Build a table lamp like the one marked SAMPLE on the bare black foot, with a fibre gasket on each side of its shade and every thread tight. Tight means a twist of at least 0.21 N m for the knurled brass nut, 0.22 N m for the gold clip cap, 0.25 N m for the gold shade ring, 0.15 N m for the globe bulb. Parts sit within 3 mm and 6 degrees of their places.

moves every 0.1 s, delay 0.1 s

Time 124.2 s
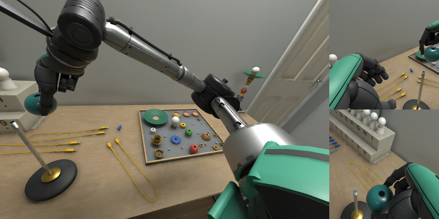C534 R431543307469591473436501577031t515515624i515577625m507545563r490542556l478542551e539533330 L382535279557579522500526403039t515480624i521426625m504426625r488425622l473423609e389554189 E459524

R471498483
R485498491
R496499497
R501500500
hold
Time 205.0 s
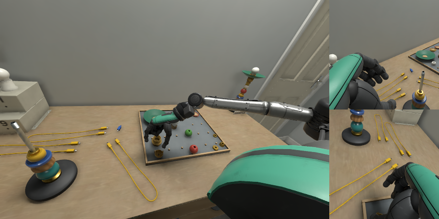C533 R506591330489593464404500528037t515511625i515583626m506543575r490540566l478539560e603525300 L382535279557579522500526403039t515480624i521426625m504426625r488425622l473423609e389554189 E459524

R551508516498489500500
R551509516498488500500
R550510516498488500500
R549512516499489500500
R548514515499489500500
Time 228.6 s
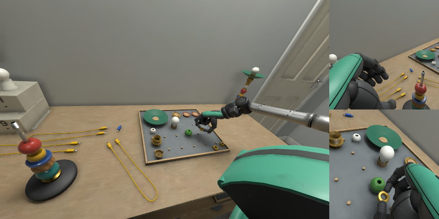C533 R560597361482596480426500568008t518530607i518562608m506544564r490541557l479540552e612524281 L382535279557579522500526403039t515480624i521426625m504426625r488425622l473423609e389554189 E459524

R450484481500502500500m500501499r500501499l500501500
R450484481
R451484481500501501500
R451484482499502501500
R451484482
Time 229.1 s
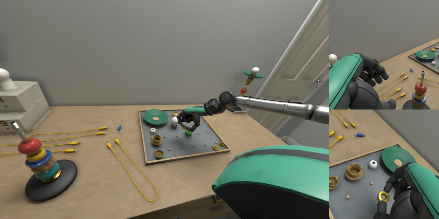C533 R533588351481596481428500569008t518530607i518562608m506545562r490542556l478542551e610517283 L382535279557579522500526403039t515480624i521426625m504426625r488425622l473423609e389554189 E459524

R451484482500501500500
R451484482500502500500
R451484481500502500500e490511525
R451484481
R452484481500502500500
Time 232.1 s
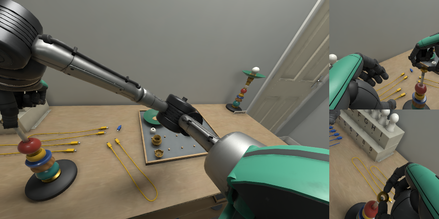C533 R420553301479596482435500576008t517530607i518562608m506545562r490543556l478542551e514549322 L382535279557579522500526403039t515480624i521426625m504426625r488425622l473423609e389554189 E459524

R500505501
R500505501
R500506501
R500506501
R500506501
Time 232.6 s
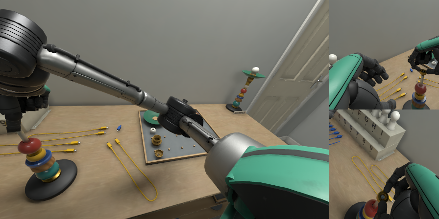C533 R420556301479596482435500576008t517530607i518562608m506545562r490543556l478542551e515551322 L382535279557579522500526403039t515480624i521426625m504426625r488425622l473423609e389554189 E459524

R500505501
hold
hold
R500509501
R500519501
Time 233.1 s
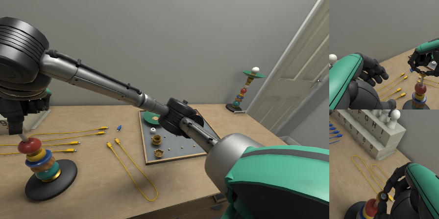C533 R420558301479596482435500576008t518530607i518562608m506545562r490543556l478542551e515552322 L382535279557579522500526403039t515480624i521426625m504426625r488425622l473423609e389554190 E459524

R500524501
R500522501
R499518500
R500512500
R500506500
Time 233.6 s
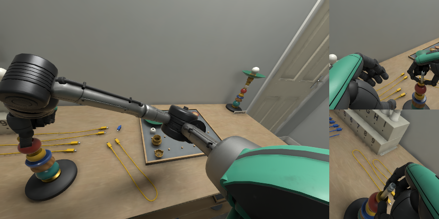C533 R420569301479596482435500576008t517530607i518562608m506545562r490543556l478542551e519558322 L382535279557579522500526403039t515480624i521426625m504426625r488425622l473423609e389554189 E459524

hold
hold
Rt500504499i501494498
Rt500501502i500498504m500500501
R500500500t501491512i498513515m500499504r500500502
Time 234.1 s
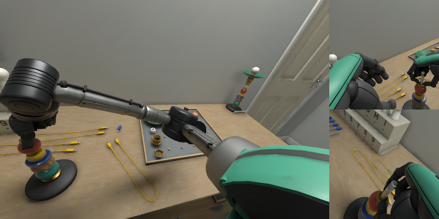C533 R420570301479596482435500576008t517530608i518561609m506545562r490543556l478542551e519558322 L382535279557579522500526403039t515480624i521426625m504426625r488425622l473423609e389554189 E459524

Rt500474517i496533517m500499506r500499504l501499502
Rt498465514i498541509m500499509r500498507
Rt498469505m500499508r500498507l500499504
Rl501498506
Rt499492498i501504499r500499503
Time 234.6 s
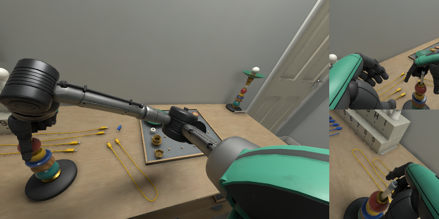C533 R420570301479596482435500576065t516493625i515603624m506543573r490541563l478540555e519558322 L382535279557579522500526403039t515480624i521426625m504426625r488425622l473423609e389554189 E459524

Rr500500502l500499504
Rt499502501i500498501l500500502
R507498506t500509501i500489502
R518495516t500515501i500489501e520496508
R529497525i500489500
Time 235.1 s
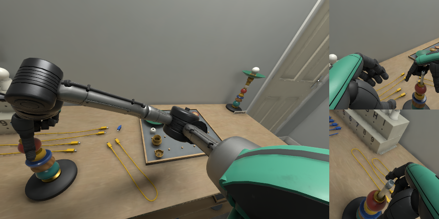C533 R423570303479596482435500576062t515493624i515598626m506543574r490541566l479539560e520558322 L382535279557579522500526403039t515480624i521426625m504426625r488425622l473423609e389554189 E459524

R537504531500501500500i500489500
R540513533i500487500
R539517533t500501498i500487500
R538519533t500507499i500495500e553500499
R538519533t500511500i500496500e553496496
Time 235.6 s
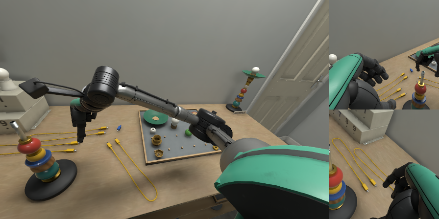C533 R442574320478596482436500577041t515505624i515579625m506543574r490541566l479539560e543560326 L382535279557579522500526403039t515480624i521426625m504426625r488425622l473423609e389554189 E459524

R538519532500501500500t500502500i500497500e551494493
R538520532t500504500i500491499m500500498r500500498l500500498
R538520533i499500500m500500501r500499500l501500500
R538520533t500504500m500500501l500500501
R538519533500501500500t500503500r500500501l500500501
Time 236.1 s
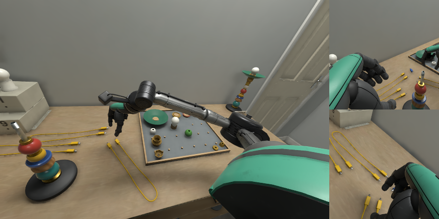C533 R464587339479596483436500577030t515514624i515576625m506543574r490540566l479539559e574555321 L382536279557579522500526403039t515480624i521426625m504426625r488425622l472423609e389554189 E459524

R538519533i500501500
R538520533
R538520532
R538519533500501500500
R538519533
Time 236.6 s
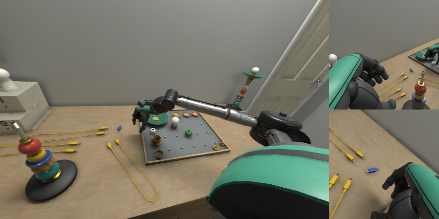C533 R483596355478596483437500578029t515516624i515577625m506543574r490540566l479539560e587547315 L382536279557579522500526403039t515480624i521426625m504426625r488425622l472423609e389554189 E459524

R533517529
R527514523
R517509514
R508504506
hold
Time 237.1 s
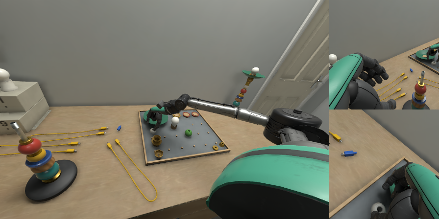C533 R497603367478596483437500578029t515516624i515577625m506543574r490540566l479539560e593541311 L382536279557579522500526403039t515480624i521426625m504426625r488425622l473423609e389554189 E459524

hold
hold
R504499499499498500500
R508499498499495500500
R509500498500494500500
R508500499500495500500
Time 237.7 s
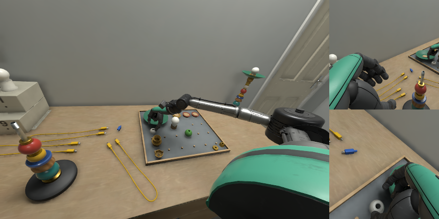C533 R499603367479596482435500576029t515516624i515577625m506543574r490540566l479539560e594540311 L382536279557579522500526403039t515480624i521426625m504426625r488425622l473423609e389554189 E459524

R505500499500497500500
hold
hold
R500499500
hold
hold
R500499500
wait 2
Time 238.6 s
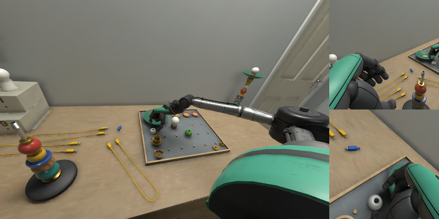C533 R501603367480596481431500573029t515516624i515577625m506543574r490540566l479539560e594539310 L382536279557579522500526403039t515480624i521426625m504426625r488425622l473423609e389554189 E459524

hold
R499509500
R498519499500500501500
R498521499
R499515500
R500508499
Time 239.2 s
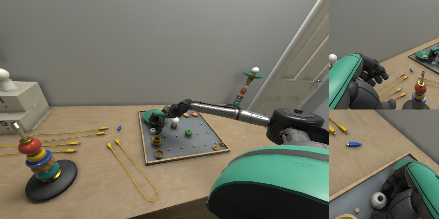C533 R501610366479596481431500573029t515516624i515577625m506543574r490540566l479539560e593542311 L382536279557579522500526403039t515480624i521426625m504426625r488425622l472423609e389554189 E459524

hold
hold
hold
Rt499505500i500495500
hold
Rt500505500i500495500
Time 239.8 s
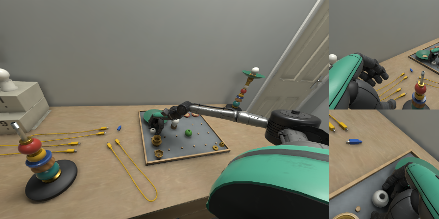C533 R501611366479596481431500573026t515518624i515575625m506543574r490540566l479539560e593542311 L382536279557579522500526403039t515480624i521426625m504426625r488425622l473423609e389554189 E459524

Rt500504500i500495500
Rt500504500i500495500
Rt500504500i500495500
Rt500504500i500495500
Rt500501500i500499500
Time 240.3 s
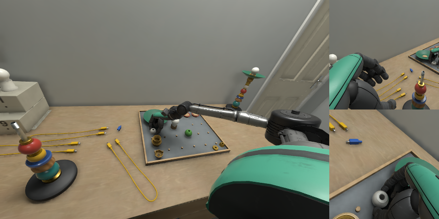C533 R501611366479596481431500573017t515524625i515568626m506543574r490540566l479539560e593542311 L382536279557579522500526403039t515480624i521426625m504426625r488425622l473423609e389554189 E459524

R500500500t501505499i501494499m500500499l500500499
Rt501510497i502489497m500500497r500500497l500500497
Rt501514497i502485496l501500497
Rt501514497m500500497r500500497
Rt501514497m500500497r500500497l501501497
Rm500500497
Rm500500497r500500497
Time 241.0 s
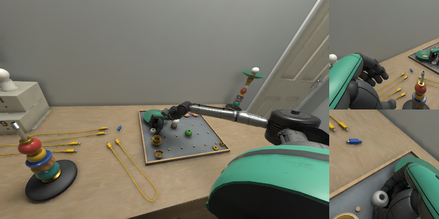C533 R501612366479596481431500573015t515525624i515566625m507543570r490540562l479540555e593542311 L382536279557579522500526403039t515480624i521426625m504426625r488425622l473423609e389554189 E459524

Rm500500497r500500497l500500498
hold
Ri502486496m500500497r500501497l500500498
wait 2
Rm500501498r499501499l500501499
hold
R500492500
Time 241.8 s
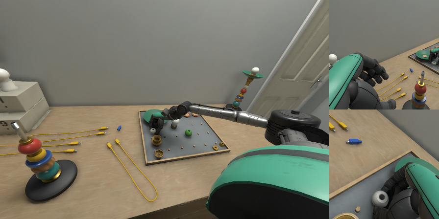C533 R501611366479596481431500573015t515525624i515566625m507544564r490541557l479540552e593542311 L382536279557579522500526403039t515480624i521426625m504426625r488425622l473423609e389554189 E459524

R500480500m500501499r500502499l500501499
R499465498
R498453496
R496446495
R495445496
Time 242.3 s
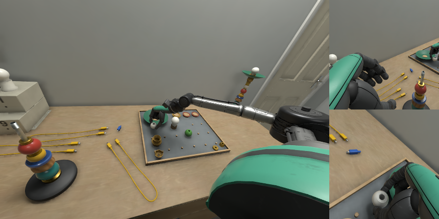C533 R500598366479596481432499573016t515525624i515566625m507545562r490543556l478542551e595537310 L382536279557579522500526403039t515480624i521426625m504426625r488425622l473423609e389554189 E459524

R494446494
R492446492
R486449487500500499500
R479454482
R471463476e478518518
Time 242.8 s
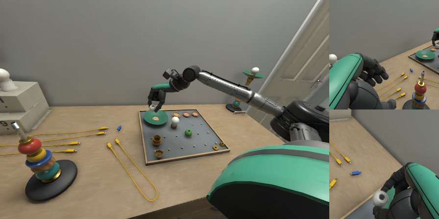C533 R495569362479596481432499573016t515525624i515566625m507545562r490543556l478542551e594536310 L382536279557579522500526403039t515480624i521426625m504426625r488425622l473423609e389554189 E459524

R465472472500501500500e471517521
R461480468e468517521
R459487466
R458491465
R458493465500501500500
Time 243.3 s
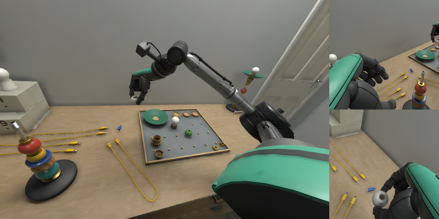C533 R474555344479596481433500574016t515525624i515566625m507545562r490543556l478542551e574547323 L382535279557579522500526403039t515480624i521426625m504426625r488425622l473423609e389554189 E459524

R458493465
R458493465
R458493465500501500500
R458493466
R458493465
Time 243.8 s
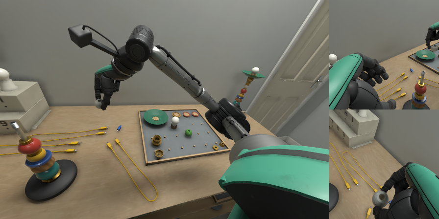C533 R453552328479596481434500575016t515525624i515566625m507545562r490543556l478542551e552549328 L382535279557579521500526403039t515480624i521426625m504426625r488425622l473423609e389554189 E459524

R458493465500501501500e450492499
R458493465e451489496
R458493465
R462493468500501500500
R469494474
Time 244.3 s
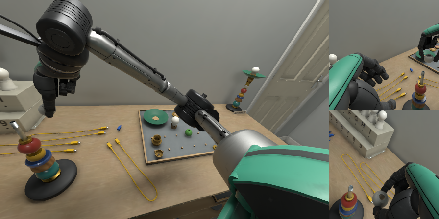C534 R431548309479596482435500576016t515525624i515566625m507545562r490543556l478542551e525545327 L382535279557579521500526403039t515480624i521426625m504426625r488425622l473423609e389554189 E459524

R480496483
R492498493
hold
hold
hold
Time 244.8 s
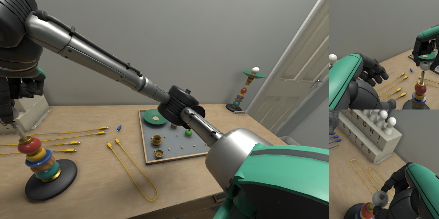C534 R421547301479596482435500576016t515525624i515566625m507545562r490543556l478542551e514543323 L382535279557579522500526403039t515480624i521426625m504426625r488425622l473423609e389554189 E459524

R500500499
R500502499
R500504500
R500505500
R499505500
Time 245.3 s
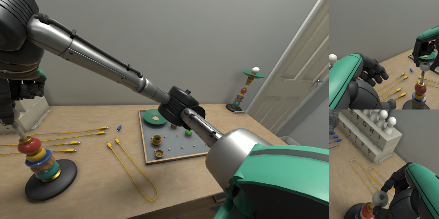C533 R421548301479596482435500576016t515525624i515566625m507545562r490543556l478542551e515543323 L382535279557579522500526403039t515480624i521426625m504426625r488425622l473423609e389554189 E459524

R499505499
R500505499
R500505500
R500506500
R500506500
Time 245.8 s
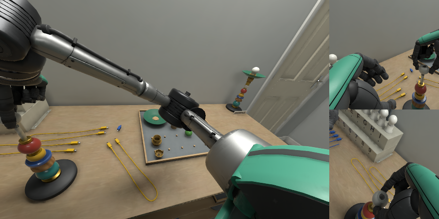C533 R421551301479596482435500576015t515525624i515566625m507545562r490543556l478542551e515545323 L382535279557579522500526403039t515480624i521426625m504426625r488425622l473423609e389554189 E459524

R500505500
R501505500
hold
hold
hold
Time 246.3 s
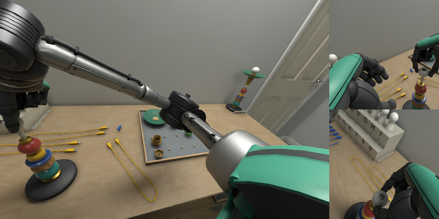C533 R421554301479596482435500576015t515525624i515566625m507545562r490543556l478542551e516546323 L382535279557579522500526403039t515480624i521426625m504426625r488425622l473423609e389554189 E459524

R500511500
R500522500
R500523500
R500517500
R500510500
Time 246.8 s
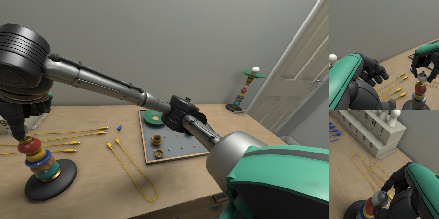C534 R421560301479596482435500576015t515525624i515566625m507545562r490543556l478542551e517550323 L382535279557579522500526403039t515480624i521426625m504426625r488425622l472423609e389554189 E459524

hold
hold
Ri502487496
Rt500509498i501494499m500500501
Rt500495502i500508502m500499504r500499501l500500501
Rt499478502i499527502m500499506r500499502l500500502
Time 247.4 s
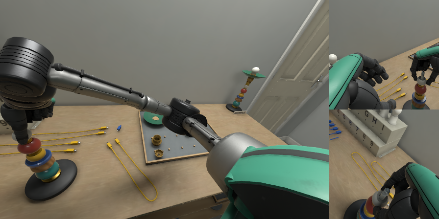C533 R421563301479596482435500576016t515525624i516567626m507545563r490543556l478542551e518552323 L382535279557579522500526403039t515480624i521426625m504426625r488425622l473423609e389554189 E459524

Rt499467500i499532500m500499509r500498505l501499503
Rt500471497i500526497m500499508r500498508l501498507
Rt501482496i501515496l500498504
hold
Rt500496499r500500502l500500502
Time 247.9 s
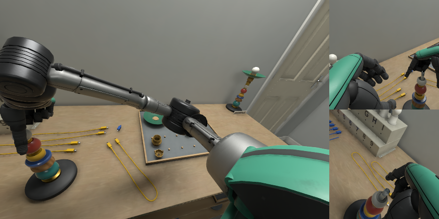C533 R421563301479596482435500576068t515490623i515602625m507543574r490540564l478540557e518552323 L382535279557579522500526403039t515480624i521426625m504426625r488425622l473423609e389554189 E459524

Ri500503499r500500502
R502499501t500509502i500497501l501500503
R512496509t500515502i499491501e514496505
R525494519500501500500t500515499i499488501
R537496527500502500500t500511494i500489497
R543503529499502500500t500510488i500490491
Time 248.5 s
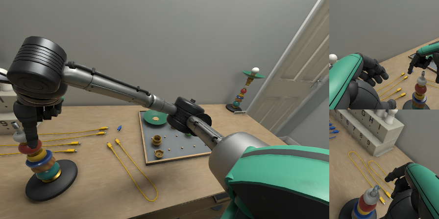C533 R426562306478596482436500577053t515501624i515594626m507543574r490540566l479539560e524551325 L382536279557579522500526403039t515480624i521426625m504426625r488425622l472423609e389554189 E459524

R545508529499503499500t501511484i501488484
R546512529499504499500t501511488i501489485e555502502
R547513528499504499500t500506493i501490491e558499499
R547513528499504499500t500503498i501497497e558497494
R546513528499504499500t500504499i500497499e557493489
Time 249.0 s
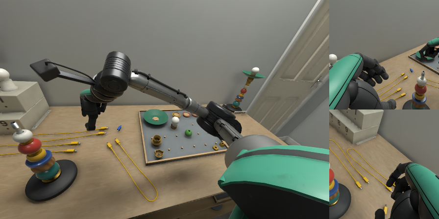C533 R450566321478596482441501580027t516518607i516576608m507543574r490540566l479539560e552553327 L382535279557579522500526403039t515480624i521426625m504426625r488425622l473423609e389554189 E459524

R546513527499504499500i500498499r500500499l500500499
R547513527499504499500t500501500i500498500
R547513526498504499500
R547513524498504499500t500503499i500496499m500500498r500500498l500500499
R548514522499504499500t500499500i500499500m499500500r500500501l500500501
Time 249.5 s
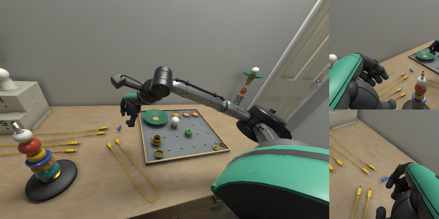C533 R477574337477596482447504585023t516520607i517572607m507543574r490540566l479540559e587542315 L382535279557579522500526403039t515480624i521426625m504426625r488425622l473423609e389554189 E459524

R550514519499504499500t500502499i500497499m500500499r500500499l501500500
R551513517499504499500t500499501i499502501m500500501r500500501l500500501
R552513514498504499500i500502501e527462461
R552514512498505499500
R552514510499505500500i500501500
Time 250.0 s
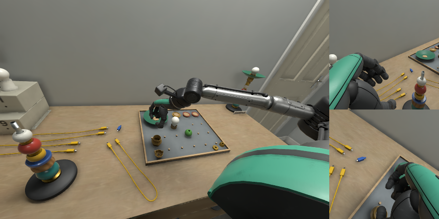C533 R502581345478596482453506588021t516521607i517571607m506543574r490540566l478539559e603524300 L382535279557579522500526403039t515480624i521426625m504426625r488425622l473423609e389554189 E459524

R553513507499504499500
R554513504499504499500
R553513503499504499500
R553513502498504500500
R553513501498504499500
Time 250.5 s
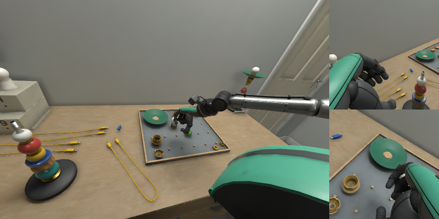C533 R531587349477596482461508592022t516521607i517572608m506543574r490540566l478540560e609511280 L382535279557579522500526403039t515480624i521426625m504426625r488425622l473423609e389554189 E459524

R554513500499504499500
R554513500499503499500
R554513500499503499500
R553513500499504499500
R553513500499504499500
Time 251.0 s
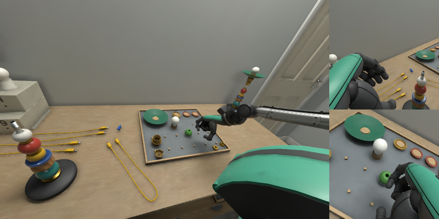C533 R563595349476595482469510594022t516521607i517572608m506543574r490540566l478540560e614514264 L382535279557579522500526403039t515480624i521426625m504426625r488425622l473423609e389554189 E459524

R554513501499504499500
R554513501498504499500
R552512501499504499500
R544510500499503499500
R534508500499502499500
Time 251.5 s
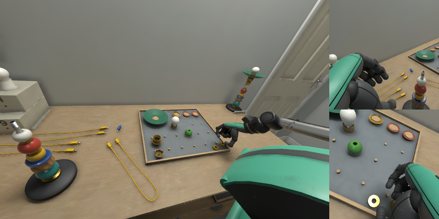C534 R591602349476595481476513596022t516521607i517572608m506543574r490540566l478540560e616522258 L382535279557579522500526403039t515480624i521426625m504426625r488425622l472423609e389554189 E459524

R519504500
hold
R500500500
hold
hold
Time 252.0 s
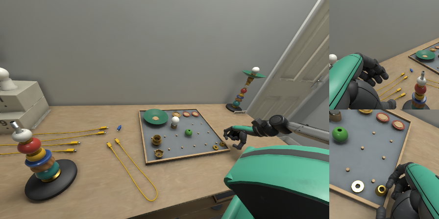C533 R598604348476595481477514596022t516521607i517572608m506543574r490540566l478540560e616523258 L382535279557579522500526403039t515480624i521426625m504426625r488425622l473423609e389554189 E459524

hold
R499507500
R497514500
R497515500
R498512500
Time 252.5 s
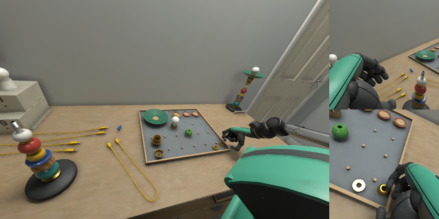C533 R597608348476595481477514596022t516521607i517572608m506543574r490540566l478540560e617524259 L382535279557579522500526403039t515480624i521426625m504426625r488425622l473423609e389554189 E459524

R500507500
hold
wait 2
R500501500
R500503500
R500505500
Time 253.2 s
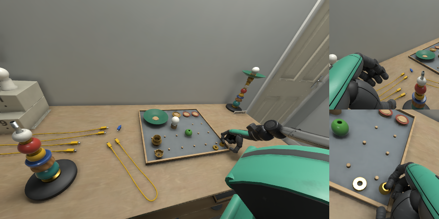C533 R597611348476595481477514596022t516521607i517572608m506543574r490540566l478540560e617525260 L382535279557579522500526403039t515480624i521426625m504426625r488425622l473423609e389554189 E459524

R500506500
R500499500
Ri499502502
hold
hold
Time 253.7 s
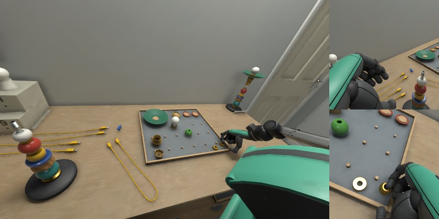C533 R597611349476595481477513596022t516521607i517572607m506543574r490540566l478540560e617525260 L382535279557579522500526403039t515480624i521426625m504426625r488425622l473423609e389554189 E459524

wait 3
R500501499
R500501501
R499501504
R497501508
R496501510
R497500510
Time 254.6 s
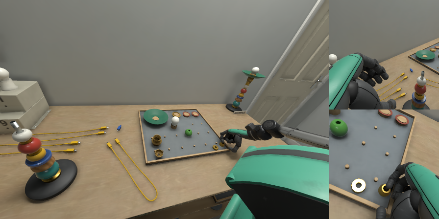C533 R596611350476595481477513596022t516521607i517572607m506543574r490540566l478540560e617526262 L382535279557579522500526403039t515480624i521426625m504426625r488425622l473423609e389554190 E459524

R497500509
R497500509
R497500509
R497501509
R497501509
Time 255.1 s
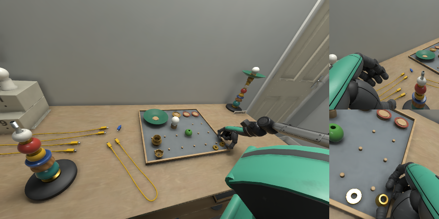C533 R595611355476595481477514596022t516521607i516573608m506543574r490540566l478540560e616527267 L382535279557579522500526403039t515480624i521426625m504426625r488425622l472423609e389554189 E459524

R497501507
R498500504
hold
hold
R500492500501500500500
